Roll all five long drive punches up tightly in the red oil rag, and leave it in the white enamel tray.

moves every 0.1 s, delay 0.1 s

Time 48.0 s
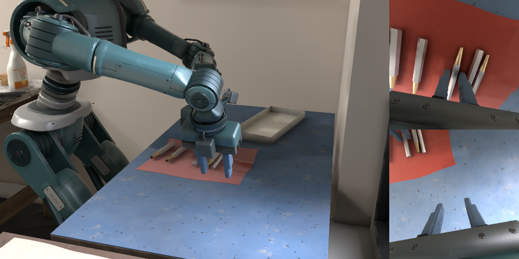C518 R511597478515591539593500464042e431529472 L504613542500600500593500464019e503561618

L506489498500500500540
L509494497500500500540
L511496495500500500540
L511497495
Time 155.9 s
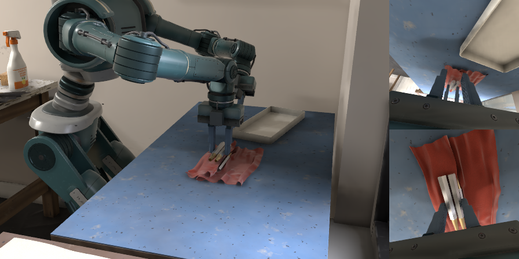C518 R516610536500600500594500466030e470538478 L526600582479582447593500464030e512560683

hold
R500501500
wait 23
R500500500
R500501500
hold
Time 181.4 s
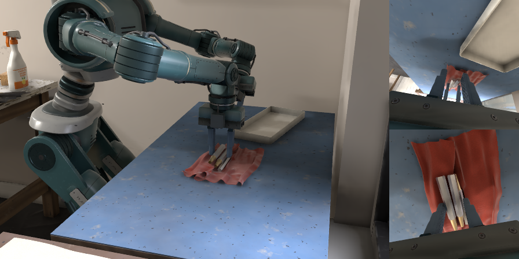C518 R517611536500600501594500466037e471538479 L526600582479582447593500464030e512560683

hold
R499500500500500500503
R499500500500500500507
R498500500
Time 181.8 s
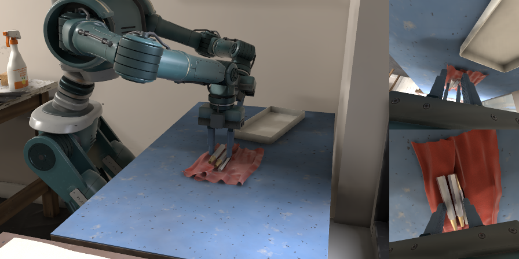C518 R516611536500600501594500466041e470538479 L526600582479582447593500464030e512560683

R498500501500500500503
R498500501
R498500501
hold
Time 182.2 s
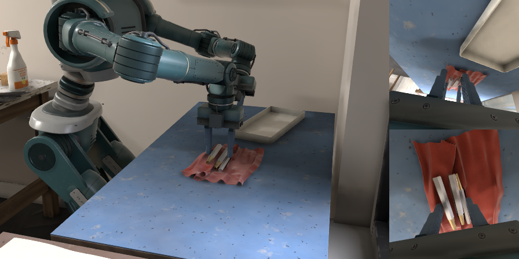C518 R516611537500600501594500466047e470538479 L526600582479582447593500464030e512560683

hold
hold
hold
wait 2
R498500501500499500495
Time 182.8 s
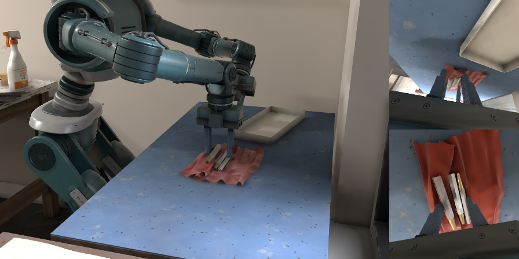C518 R515611537500600501594500466047e470538478 L526600582479582447593500464030e512560683

R496500502500499500486
R495500502500498500500
R495500502500498500489
R495500502
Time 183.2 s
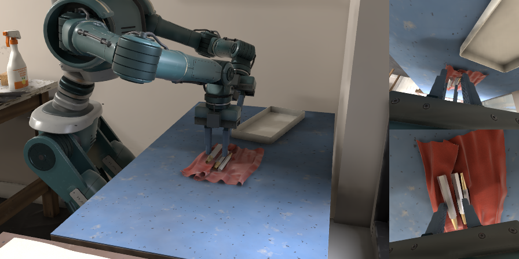C518 R514611537500600501595500468029e470538478 L526600582479582447593500464030e512560683

R495500502
hold
hold
hold
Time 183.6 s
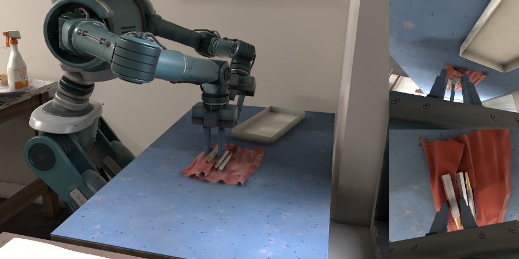C518 R512611538500600501595500469024e469538478 L526600582479582447593500464030e512560683

R500500500500500500476
hold
hold
hold
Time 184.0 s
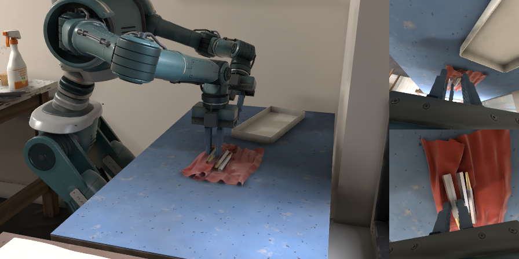C518 R512611538500600501595500469016e469538478 L526600582479582447593500464030e512560683

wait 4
R501494499
R504488498
R513489495
R522494491500501500500
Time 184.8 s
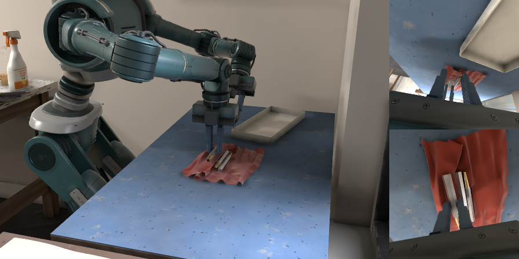C518 R513608538500600501595500469015e469537478 L526600582479582447593500464030e512560683

R528499489
R528502489500501500500
R521506492
R512509495
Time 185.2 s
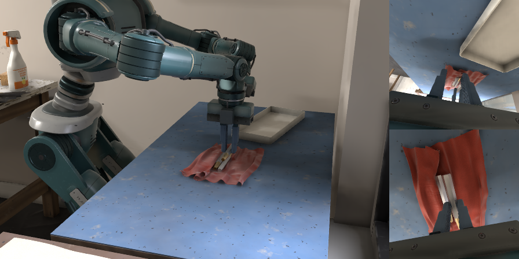C518 R523607534500600501595501468015e472537480 L526600582479582447593500464030e512560683

R505512498499501499500
R502514499
R501511500
R501506500
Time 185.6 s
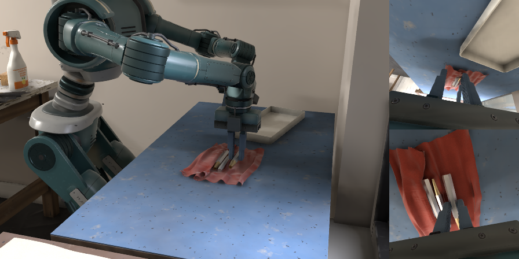C518 R527612532500600500594500467015e474539481 L526600582479582447593500464030e512560683

R500502500
hold
hold
R500501500500500501510
